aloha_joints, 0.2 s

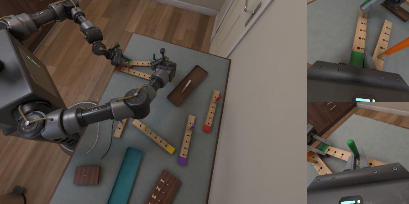R joints 91 23 -113 56 -20 48 -111, 708 -100 54, 7 82 -57, 100 -9 0, 11. L joints 80 21 -96 112 -38 -50 -61, 577 -14 18, 66 -47 -59, -58 -82 0, 34. Torso joints 601. Base. Camera 346 -584 869, 23 28 -93, 83 -56 4
[1.401, 0.374, -1.678, 1.953, -0.662, -0.881, -1.070, 0.31, 1.593, 0.406, -1.970, 0.981, -0.343, 0.838, -1.929, 0.10, 0.601, 0.000, 0.000, 0.000]

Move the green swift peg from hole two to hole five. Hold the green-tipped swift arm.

[1.395, 0.375, -1.682, 1.950, -0.649, -0.883, -1.082, 0.00, 1.582, 0.399, -1.976, 0.964, -0.338, 0.842, -1.935, 0.00, 0.600, 0.000, 0.000, 0.000]
